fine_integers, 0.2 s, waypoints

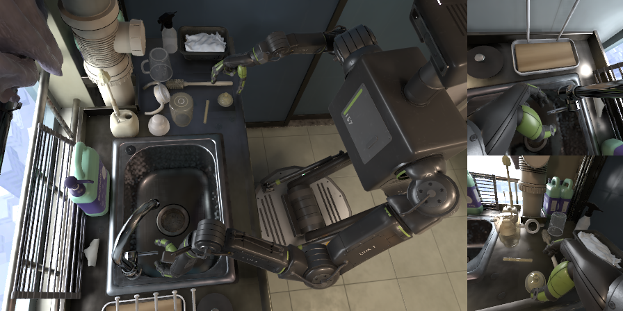R 345 -366 71, 35 34 -87, 79 -61 7, 77, tips 15 1 124, 24 93 126, 6 93 125, -10 40 66, -21 39 60. L 662 140 57, 54 -56 -63, -10 -78 62, 43, tips 15 -18 125, 23 -76 125, 7 -76 125, -10 -40 66, -21 -39 60. Base. Camera 604 323 1015, -20 -40 -89, -96 26 10
34549,-36575,7057,-25884,-13017,-7163,7749,1514,81,12423,2362,9325,12578,583,9334,12535,-970,4013,6619,-2148,3929,5967,66202,14040,5726,23577,1280,7392,4346,1474,-1793,12458,2341,-7631,12510,652,-7648,12514,-984,-4021,6608,-2134,-3940,6001,0,0,0

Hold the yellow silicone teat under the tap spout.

34526,-36559,7079,-25873,-13018,-7172,7753,1529,63,12420,2359,9331,12575,580,9354,12536,-977,4020,6653,-2129,3927,6034,66909,13533,3792,23626,1674,7041,4304,1474,-1767,12459,2383,-7589,12541,579,-7629,12538,-988,-4023,6517,-2069,-3940,5974,-42,-80,-1
